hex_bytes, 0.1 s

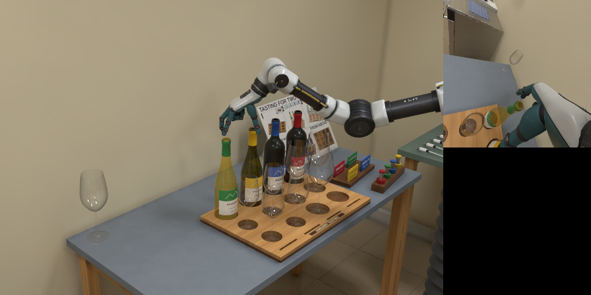R 66 641 1657, 0 100 0, -100 0 -6, 96, tips 15 -9 124, 24 103 125, 6 103 125, -10 41 66, -22 39 59. Base. Camera 989, 0 39 92, 100 0 0

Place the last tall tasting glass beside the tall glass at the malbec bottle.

7FB7F67FC80080080000080080080080080080080080080080080080080080080081F8007FE
